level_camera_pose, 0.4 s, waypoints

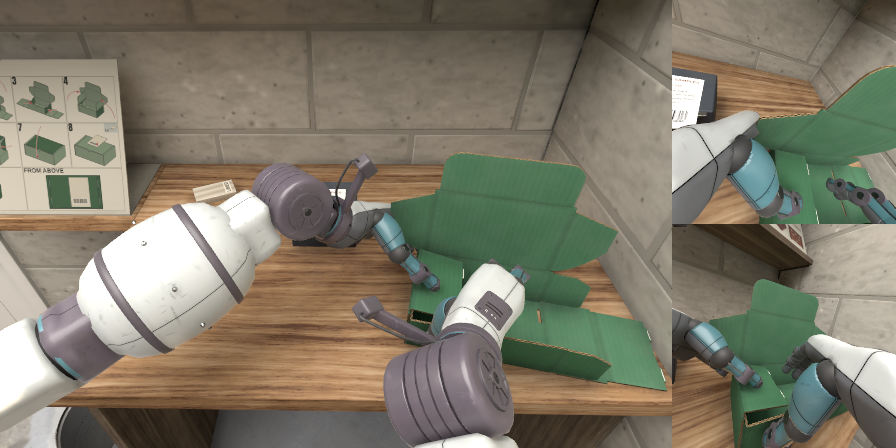R 172 481 380, 4 85 53, 74 -38 55, 93, tips 22 0 153, 30 113 155, 5 113 154. L 136 486 466, 73 59 -36, -17 -35 -92, 47, tips 24 -13 153, 21 -106 155, 9 -54 91. Base. Camera 1379, -1 65 76, 100 1 0
R543620345504585553574462555093t500500500i500500500m500500500 L534621366573559464483465408047t500500500i500500500m500500500 B500500500

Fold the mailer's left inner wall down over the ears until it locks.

R542621347497584555562459567065t500521501i500487500m500493500 L534622366572559465483466408046t498501500i500503500m500500501
